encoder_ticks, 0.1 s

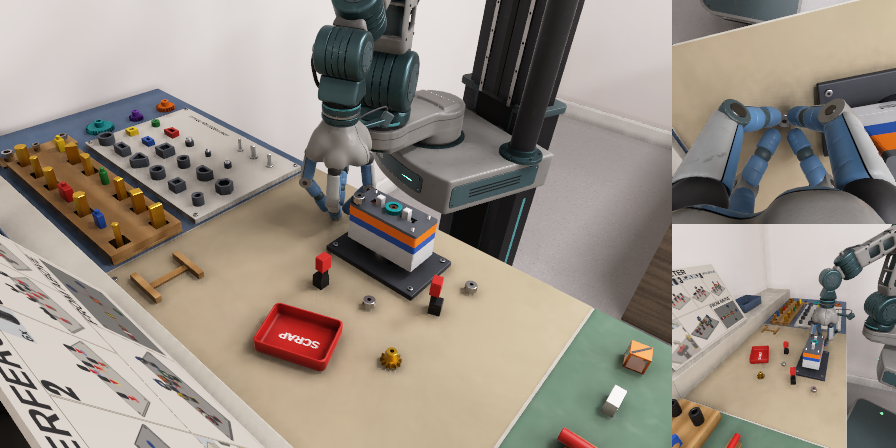R joints -15 -27 -12 140 1 52 -13, 393 193 34, 0 -1 -100, 58 81 0, 17, tips 0 -18 157, 18 0 157, 0 19 157, -19 0 157. Torso joints 518. Base. Camera 740 841 537, -38 -71 -60, -89 45 3
1881,1738,1917,3637,2055,2640,1899,17,0,-18,157,18,0,157,0,19,157,-19,0,157,518,0,0,2048

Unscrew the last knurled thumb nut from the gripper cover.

1855,1777,1865,3586,2056,2745,2038,9,0,-13,157,13,0,157,0,14,157,-14,0,157,518,0,0,2048
